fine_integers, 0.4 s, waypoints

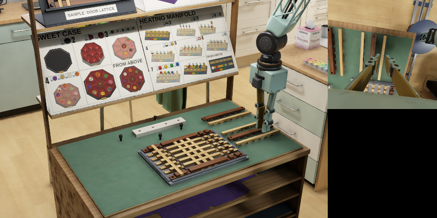R 582 195 75, 0 0 -100, -100 0 0, 22. Base. Camera -620 1306 950, 78 -43 -45, -49 -87 0
58150,19500,7490,22230,-22178,13,2235,0,0,0

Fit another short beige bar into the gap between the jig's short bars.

58155,19613,4583,22227,-22181,14,2234,-1,-4,-1
